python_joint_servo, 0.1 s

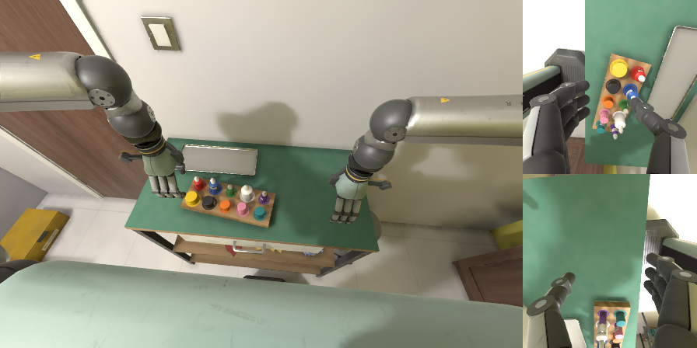R joints 104 44 -116 125 -71 0 -12, 415 -205 941, -2 0 -100, -100 0 2, 105, tips 0 -62 145, 23 60 147, 0 60 147, -23 60 147. L joints 120 59 -122 131 -74 8 -18, 404 275 1006, 0 -2 -100, 100 4 0, 59, tips 0 39 145, 23 -38 147, 0 -38 146, -23 -38 147. Torso joints 778. Base. Head 5 56. Camera 126 6 1493, 55 5 -83, 9 -100 0
right.servo_j([1.816, 0.775, -2.026, 2.186, -1.244, -0.004, -0.204])
right.gripper.move(0.105)
right.move_thumb(0.000, -0.062, 0.145)
right.move_index(0.023, 0.060, 0.147)
right.move_middle(0.000, 0.060, 0.147)
right.move_ring(-0.023, 0.060, 0.147)
left.servo_j([2.098, 1.022, -2.130, 2.287, -1.298, 0.141, -0.321])
left.gripper.move(0.059)
left.move_thumb(0.000, 0.039, 0.145)
left.move_index(0.023, -0.038, 0.147)
left.move_middle(0.000, -0.038, 0.146)
left.move_ring(-0.023, -0.038, 0.147)
torso.move(0.778)
base.move(0.000, 0.000, 0.000)
head.move(0.088, 0.977)

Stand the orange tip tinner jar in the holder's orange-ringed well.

right.servo_j([1.816, 0.775, -2.026, 2.185, -1.244, -0.005, -0.205])
right.gripper.move(0.106)
left.servo_j([2.149, 1.117, -2.153, 2.253, -1.362, 0.156, -0.530])
left.gripper.move(0.066)
left.move_thumb(0.000, 0.043, 0.145)
left.move_index(0.023, -0.040, 0.147)
left.move_middle(0.000, -0.041, 0.146)
left.move_ring(-0.023, -0.041, 0.147)
